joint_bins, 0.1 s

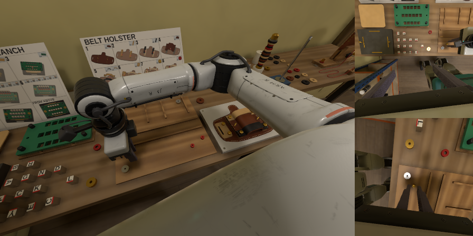R joints 79 9 -85 101 -100 95 9, 367 29 44, 0 0 -100, 99 -13 0, 23. L joints 142 68 -100 117 127 -114 56, 300 309 314, 0 0 -100, 0 -100 0, 128. Torso joints 369. Base. Head -25 52. Camera 138 -32 473, 56 -26 -79, -43 -90 0

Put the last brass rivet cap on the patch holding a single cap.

126 129 126 128 126 126 128 45 128 128 128 128 128 128 128 255 128 128 128 128 128 128
